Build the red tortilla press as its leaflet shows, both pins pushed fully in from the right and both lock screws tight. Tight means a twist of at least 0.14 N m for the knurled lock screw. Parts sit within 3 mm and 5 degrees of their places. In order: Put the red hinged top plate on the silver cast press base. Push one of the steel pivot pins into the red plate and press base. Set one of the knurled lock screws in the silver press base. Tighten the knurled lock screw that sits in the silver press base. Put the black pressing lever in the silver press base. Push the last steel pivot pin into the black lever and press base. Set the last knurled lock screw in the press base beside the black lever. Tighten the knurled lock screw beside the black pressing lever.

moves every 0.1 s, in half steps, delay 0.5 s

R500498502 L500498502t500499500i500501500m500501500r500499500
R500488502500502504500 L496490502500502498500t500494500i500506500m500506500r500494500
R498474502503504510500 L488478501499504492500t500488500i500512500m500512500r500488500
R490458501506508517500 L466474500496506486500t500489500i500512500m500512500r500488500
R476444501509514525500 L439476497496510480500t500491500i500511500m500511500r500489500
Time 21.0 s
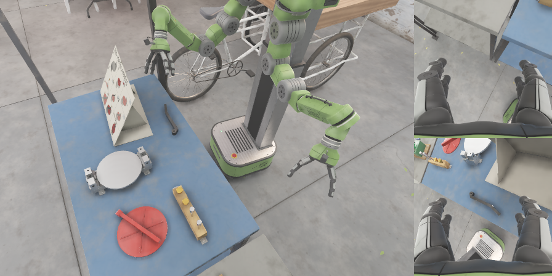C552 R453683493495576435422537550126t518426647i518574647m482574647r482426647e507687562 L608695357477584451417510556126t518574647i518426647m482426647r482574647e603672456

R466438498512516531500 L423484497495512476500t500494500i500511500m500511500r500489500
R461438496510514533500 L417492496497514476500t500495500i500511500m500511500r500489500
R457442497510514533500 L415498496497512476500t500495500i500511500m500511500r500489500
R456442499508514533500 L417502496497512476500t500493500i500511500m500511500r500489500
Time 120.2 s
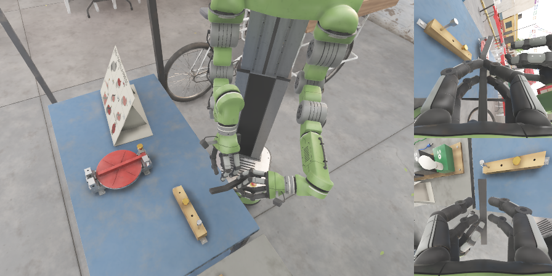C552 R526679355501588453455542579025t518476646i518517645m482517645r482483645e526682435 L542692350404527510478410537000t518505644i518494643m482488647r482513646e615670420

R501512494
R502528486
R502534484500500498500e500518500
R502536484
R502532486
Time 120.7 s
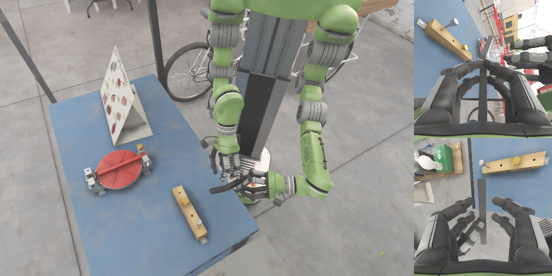C552 R526679355501588453455542579032t518476646i518524647m482524647r482476647e526682436 L542692350404527510478410537000t518505644i518494643m482488647r482513646e615670420

R501526488
R499520492
R500512496
hold
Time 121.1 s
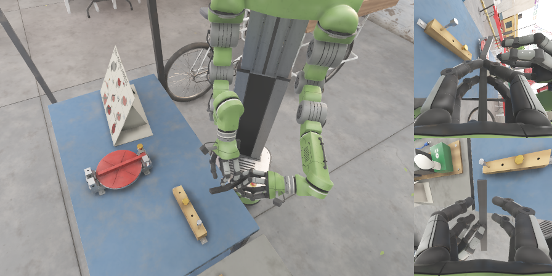C552 R526685352501588453455542579033t518476646i518524647m482524647r482476647e526685435 L542692350404527510478410537000t518505644i518494643m482488647r482513646e615670420

R500500502
R500498502
Rt500505500i500494500m500494500r500506500
Rt500511500i500489500m500489500r500511500
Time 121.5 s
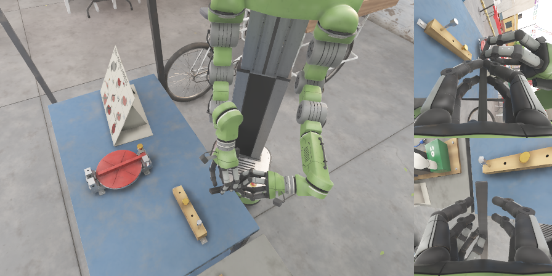C552 R527691349502589454455542579033t518476646i518524647m482524647r482476647e526687435 L542692350404527510478410537000t518505644i518494643m482488647r482513646e615670420

Rt500511500i500488500m500488500r500512500
Rt500506498i500489497m500489497r500511497
Rt500515493i500476489m500477489r500523489
Rt500525486i500464478m500464478r500535478
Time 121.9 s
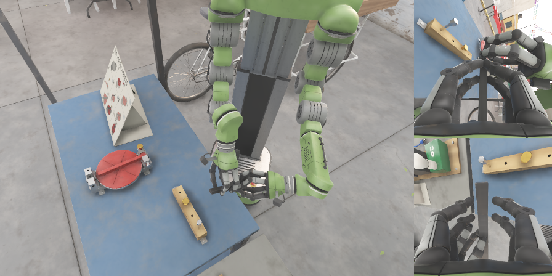C552 R527692348502588453455542579033t518476646i518524647m482524647r482476647e526688435 L542692350404527510478410537000t518505644i518494643m482488647r482513646e615670420

Rt500527486i500463477m500463477r500537477
Rt500526486r500537477
hold
Ri500463477
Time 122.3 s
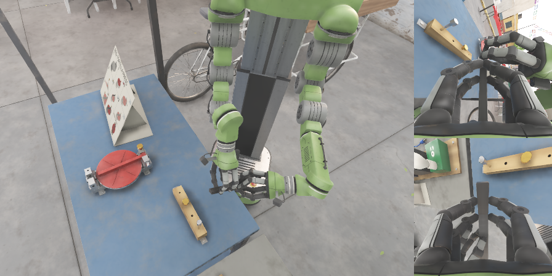C552 R527692348502588453455542579016t518484647i518516647m482516647r482484647e526688435 L542692350404527510478410537000t518505644i518494643m482488647r482513646e615670420

Rm500463477
Lt500497498i500505497m500514493r500487494
Lt500506500i500496500m500503497r500497497
Lt500517502i500484503m500491500r500508500
Lt500519503i500481504m500487501r500512501
Lt500514502m500486501r500513502
Li500492501m500492501r500507501
Lm500497500
hold
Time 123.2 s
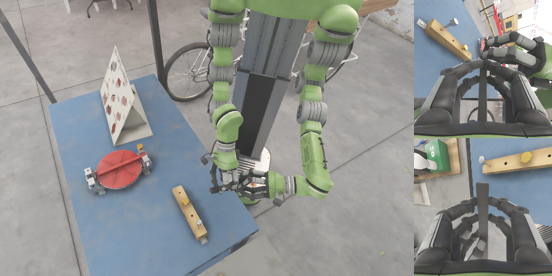C552 R527692348501588453455542579013t518485646i518515646m482515646r482485646e526688435 L542692350404527510478410537000t518507644i518493643m482487646r482514646e615670420

hold
hold
L504496504
L512494503
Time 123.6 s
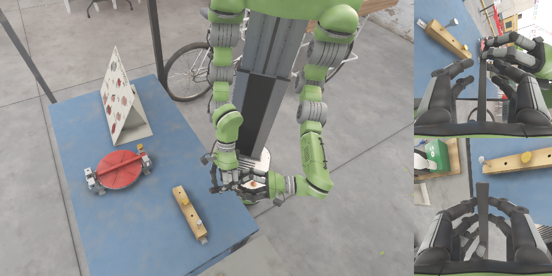C552 R527692348501588453455542579013t518485646i518515646m482515646r482485646e526688436 L542692350404527510478410537034t518526647i518475647m482474647r482526647e615670420

L522492499
L532490498
L540488499
L542488499
R491496507500504498500 L536488498
R476494515502510496500 L526490499
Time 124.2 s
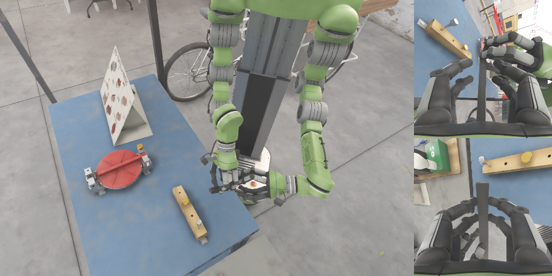C552 R527692348501588453455542579013t518485646i518515646m482515646r482485646e526688436 L543692350404527510478410537036t518526647i518474647m482474647r482526647e615670421

R451500526505518491500 L514494502
R426512537509530487500
R412522542510538485500
R408526543510540485500
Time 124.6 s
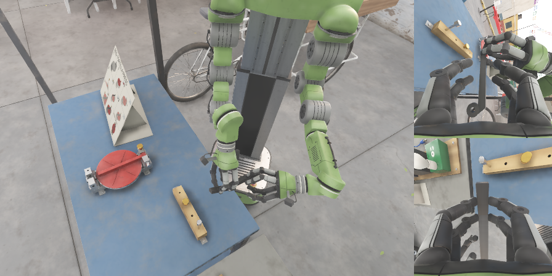C552 R527692348501588453455542579013t518485646i518515646m482515646r482485646e526688436 L551690349404527510478410537036t518526647i518474647m482474647r482526647e618668421

R408528543510542485500
R408528541512544484500 L500498502
R408526541512546482500
R410526541510548483500
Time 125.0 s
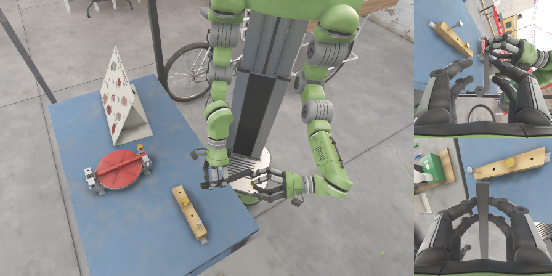C552 R517693353500590456469542585013t518485646i518515646m482515646r482485646e522689438 L555689349404527510478410537036t518526647i518474647m482474647r482526647e619668420

R408526541510550485500
R408524539512552484500
R410522539512554482500
R412520538510556485500
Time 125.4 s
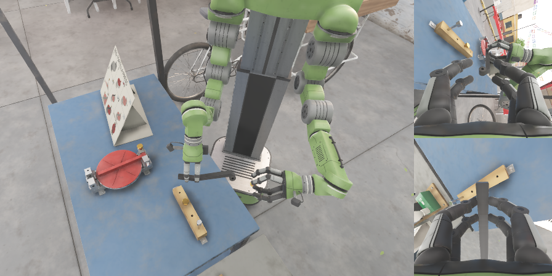C552 R496699362498593463503537593013t518485646i518515646m482515646r482485646e514691443 L555689349404527510478410537036t518526647i518474647m482474647r482526647e619668420

R416516536510556485500
R422512535510556485500
R427510533510556485500
R429508532511556487500
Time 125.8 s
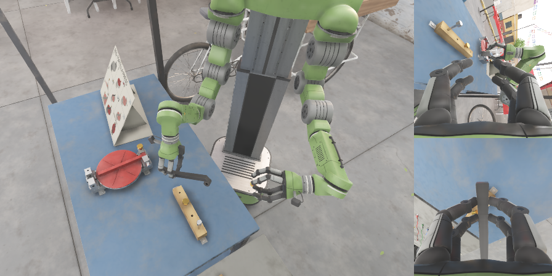C552 R476706371498596472542526587013t518485646i518515646m482515646r482485646e505690445 L555688349404527510478410537036t518526647i518474647m482474647r482526647e619668420

R435504530511554487500
R439502529511556487500
R445498527511556489500
R450496524511556489500
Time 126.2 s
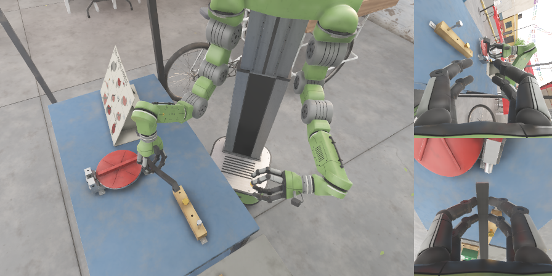C552 R457710379500598481577512563013t518485646i518515646m482515646r482485646e496688445 L555688349404528510478410537036t518526647i518474647m482474647r482526647e619668420

R454494523511556489500
R458492523511556489500
R464488518511556489500
R470486516511556489500
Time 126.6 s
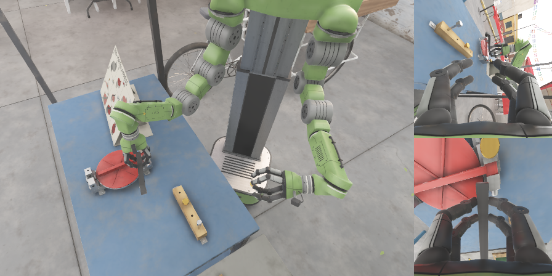C552 R444712385504599488595500530013t518485646i518515646m482515646r482485646e487682444 L555688349404528510478410537036t518526647i518474647m482474647r482526647e619668420

R475484513513556488500
R483482510513556490500
R489482505513556490500
R496484500513556490500
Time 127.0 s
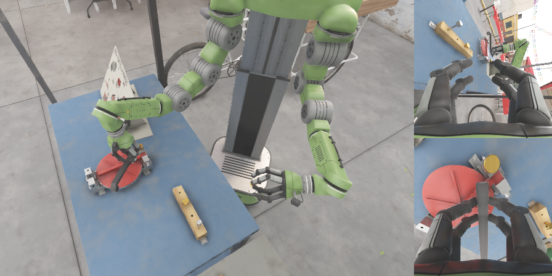C552 R431712390511599495598488482013t518485646i518515646m482515646r482485646e479675443 L555688349404528510478410537036t518526647i518474647m482474647r482526647e619668420

R502494498511548491500
R505506495507534495500
R506510497504520498500
R506502499
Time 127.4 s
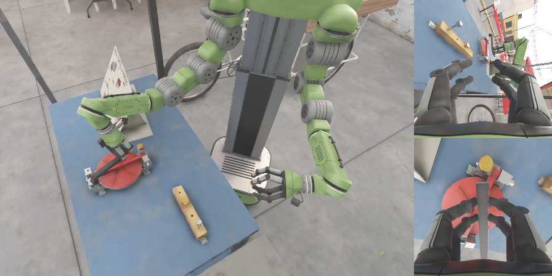C552 R425710393518598499579484441013t518485646i518515646m482515646r482485646e472667442 L555688349404528510478410537036t518526647i518474647m482474647r482526647e619668420

hold
hold
hold
hold
